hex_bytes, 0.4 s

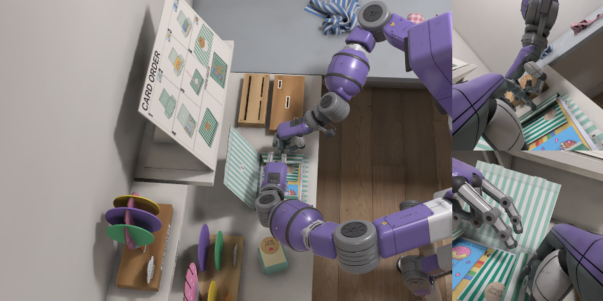R 36 1563 965, -23 92 -31, -97 -18 17, 0, tips 21 44 81, 17 49 125, 6 44 74, -10 40 66. L 22 1538 870, 4 92 39, -10 40 -91, 84, tips 15 21 118, 21 -114 119, 5 -41 64, -13 -116 116. Base. Camera 1596, -7 84 53, 100 9 0

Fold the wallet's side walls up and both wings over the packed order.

8277FE832A28981837FFF8008008008027E57EE8008008008008008008047BB86B7B28027FE228800800800800800800800800800800800800800800800
